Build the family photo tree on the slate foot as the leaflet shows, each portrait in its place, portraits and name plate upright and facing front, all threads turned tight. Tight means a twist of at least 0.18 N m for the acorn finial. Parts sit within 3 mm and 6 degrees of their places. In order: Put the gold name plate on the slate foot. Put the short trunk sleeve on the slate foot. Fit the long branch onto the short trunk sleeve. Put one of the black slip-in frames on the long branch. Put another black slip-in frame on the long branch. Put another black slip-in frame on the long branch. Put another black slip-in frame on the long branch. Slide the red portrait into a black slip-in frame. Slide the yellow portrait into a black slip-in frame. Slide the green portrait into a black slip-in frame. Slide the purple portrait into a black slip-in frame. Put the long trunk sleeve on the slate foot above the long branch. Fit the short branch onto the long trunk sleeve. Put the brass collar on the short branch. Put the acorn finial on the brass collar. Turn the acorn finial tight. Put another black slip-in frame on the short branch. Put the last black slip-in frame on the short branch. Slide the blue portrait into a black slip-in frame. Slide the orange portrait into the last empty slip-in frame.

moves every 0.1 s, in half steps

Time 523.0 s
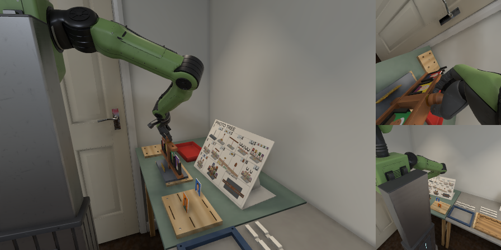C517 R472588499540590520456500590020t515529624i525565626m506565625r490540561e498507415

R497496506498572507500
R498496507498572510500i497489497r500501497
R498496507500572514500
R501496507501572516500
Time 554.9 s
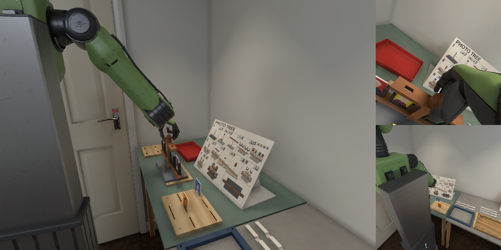C517 R472589500502600494596500528036t514521624i524572625m506572625r490540563e473538425

Rt501500500r500500504
R500500500496488498500
R500500500492472497500
R499500501487456495500
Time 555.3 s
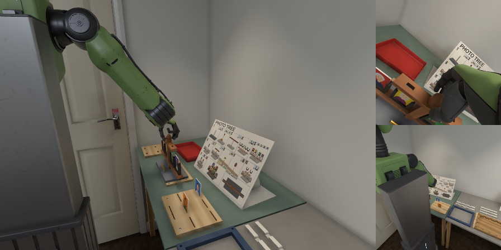C517 R472589500503600492593500537036t514521624i524572625m506572625r490540566e473537424

R497500500486448494500
R497500500487450493500
R496500501490456493500
R496500501494468494500
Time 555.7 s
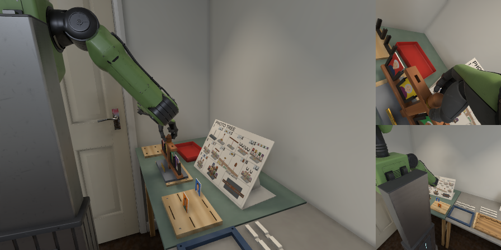C517 R472589500513598485574500567036t514521624i524572625m506572625r490540566e477535421

R497500500497478497500
hold
hold
R499500501500500500500
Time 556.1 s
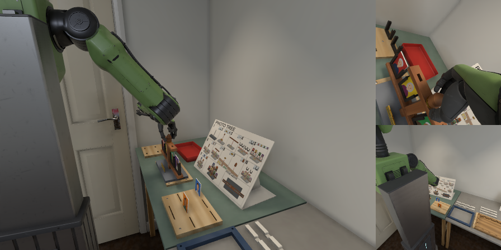C517 R472589499516598485567500574036t514521624i524572625m506572625r490540566e478534420

hold
hold
hold
Rt501505500i499495500m500495500
R500498500
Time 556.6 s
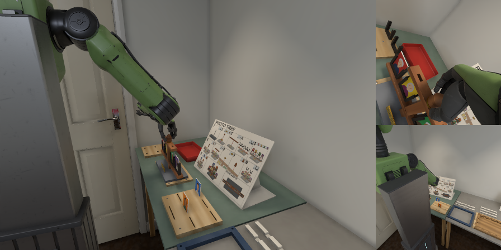C517 R472589500516598485567500574031t515523624i524569625m506570625r490540566e478534420

Rt500505500i500495500m500495500
Rt500504500i500495500m500495500
Rt500504500i500495500m500495500
Rt500499500i500495500m500495500
Rt500506498i499497499m500497498
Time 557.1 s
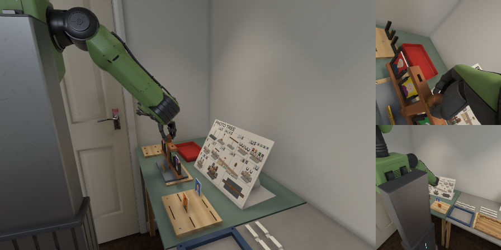C517 R472588500516598485567500574023t515526625i524564626m506564626r490540566e478534420

Rt502520494i499492497m500492496r500500498
R499500499501510501500t503532488i498487495m499487493r500500497
R501498499504520504500t504533487i498485494m499485493r500500497
R501498499507532504500t504532487i497484494m499484493r500500497
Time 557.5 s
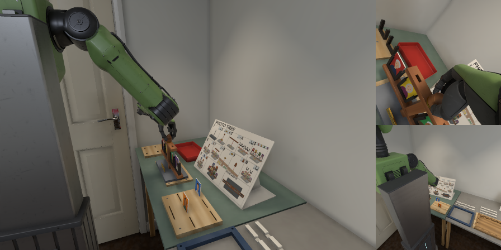C517 R472589500513598486574500567019t514529624i525563625m505563625r490540563e477534421

R503498500508540506500r500500497
R503498500510542507500r500500497
R503498497511542506500t507532487r500501497
R503496497510538504500
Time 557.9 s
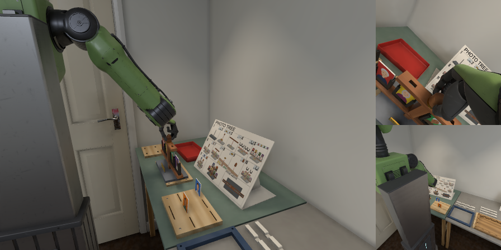C517 R472589500504599491591500542019t510529623i524563625m505564625r490541559e474537423

R503496497508530503500t510531487r500501498
R501498499507522502500
R500498497504516502500t511532487r500501498
hold
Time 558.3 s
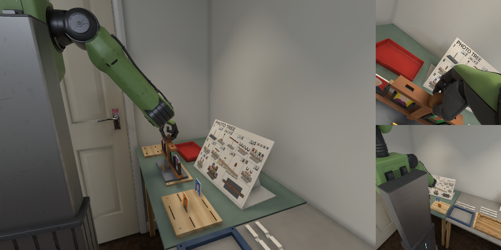C517 R472589500501600494596500529018t510530623i524563625m505564625r490542557e473538425

R501498499500504500500
Rt512532487i497484494r500501499
hold
Rt510524492i497488496m500489496
Rt503508498i499496499m500496499
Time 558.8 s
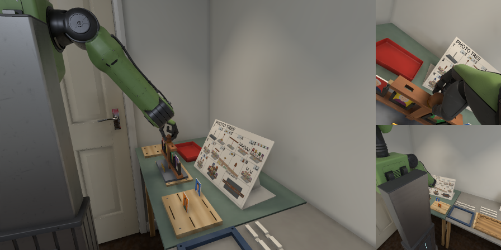C517 R472589499502600494596500528019t511529624i525563625m505563625r490543555e472538425

Rt499499500i500501500m500501500r500499501
Rt500498500i500502500m500502500
R500498500t500497500i500503500m500503500
Rt500497500i500504500m500504500
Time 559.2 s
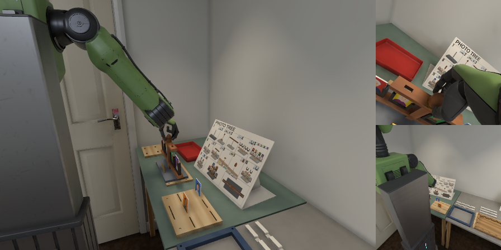C517 R472588499502600494596500528025t510526624i525566625m505566625r490542556e472538425

Rt502493500i499506500m501506500r500499504
Rt503495500m501505500r500499505
Rt504497500r500499505
Rr500499505
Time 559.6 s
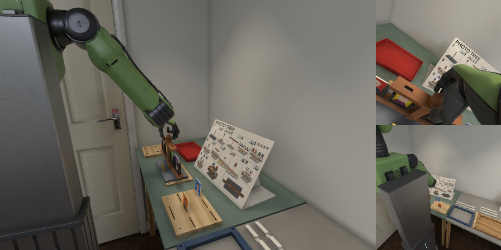C517 R472588499502600494596500528036t514521624i524572625m506572625r490541562e472538425

R500500500500498500500m500501500r500499505
R500500500496486498500
R499500501492472497500t500501501
R497500500489456494500
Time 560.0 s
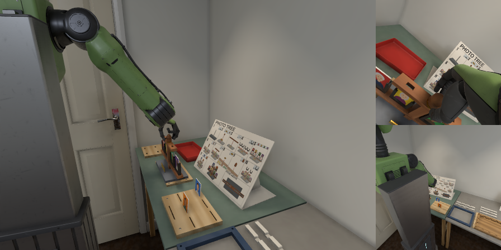C517 R472588500504599490591500541036t515521624i524572625m506572625r490540566e473537424

R496500501487448493500
R496500501487450493500
R496500501490458493500
R497500500494468494500
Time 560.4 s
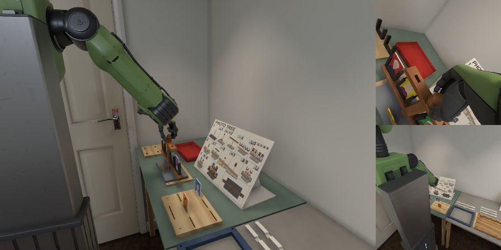C517 R472588499514598485572500570035t515522625i524572625m506572625r490540566e477535421

R497500500497478497500
R499500501499488499500
R500500500
hold
hold
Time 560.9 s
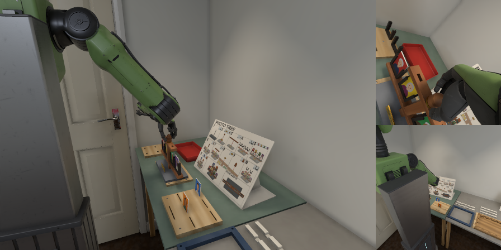C517 R472588500516598485566500575035t515522625i524572625m506572625r490540566e478534420

R499500501t500505500i500496500m500496500
Rt500506500i500495500m500495500
Rt500506500i500495500m500495500
Rt500506500i500495500m500495500
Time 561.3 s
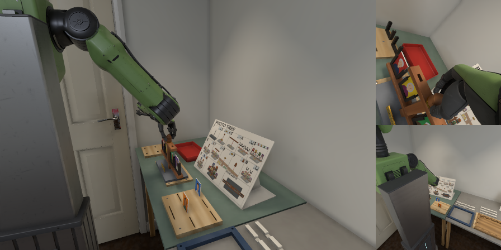C517 R472588500516598485566500575025t515527625i524567625m506567625r490540566e478534420

Rt500500499i500495500m500495500
Ri500497500m500495500
Rt501514496i499495498m500495498r500500499
R499500499501502501500t503527491i498489496m500491495r500500497
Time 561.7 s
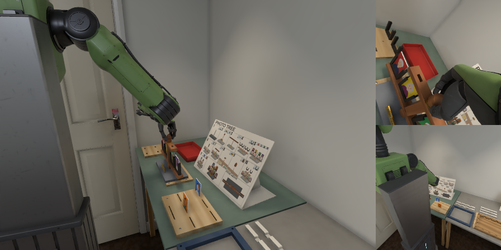C517 R472589500516598486567500575022t515527624i524564625m506564625r490540565e478534420

R499500499503510503500t504537486i498485495m500486493
R500498500504520504500t504534486r500500497
R501498501506532506500i497484494r500500497
R501500501507540507500m499485493
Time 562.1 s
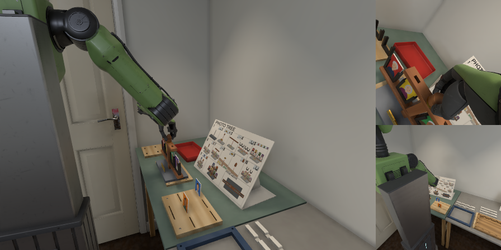C517 R472589500510599487579500562019t512530624i524563625m507565625r490540561e476535421

R503498500510544507500t506533486r500500497
R501498499511542506500
R503498497510538504500t511533486r500501497
R503498497508532503500
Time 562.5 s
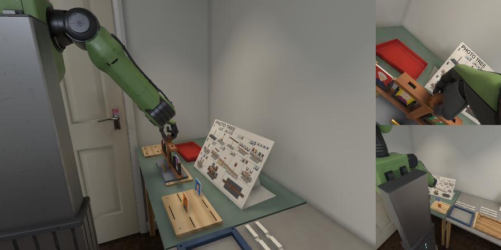C517 R472589500503600492593500537019t509530624i524563625m507565625r490541558e474537424

R501498499506522503500
R501498499504516502500t514533486r500501499
hold
hold
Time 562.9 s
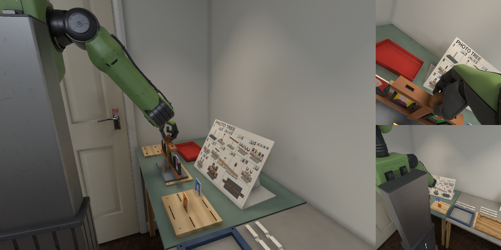C517 R472589500501600495596500528018t509530624i524563625m506565625r490542557e473538425

Rt512525491i498489496m499488495r500501499
Rt504509498i499496499m500496499r500500499
Rt499499500i499500500m500501500r500499500
Rt499498500i500501500m500503500r500499501
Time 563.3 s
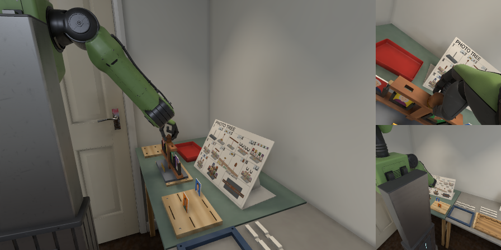C517 R472589499501600495596500528022t509528624i524565625m506565625r490542556e473538425

Rt500497500i500502500m500504500
Rt500497500i500504500m500505500
Rt504489500i500510500m500509500r500499504
Rt505491500i500508500m500506500r500499505
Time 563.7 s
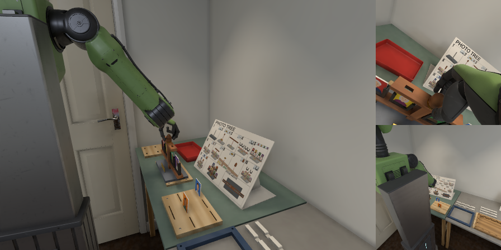C517 R472589500501600495596500528032t509523624i524570625m506571625r490541558e473538425

Rt505495500r500499506
Rr500500505
R499496499m500501500r500500504
R499482501500500497500i499500500
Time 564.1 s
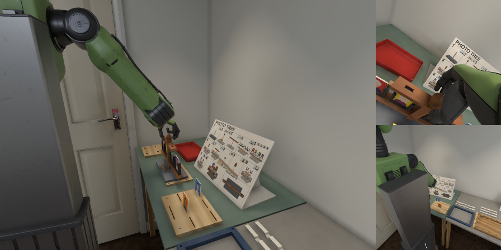C517 R472588500502600495596500528042t514518624i524575625m506575625r490540565e473537425

R499466501499500496500t501500500
R499448501499500493500
R499436501497500491500
R499438501500500492500
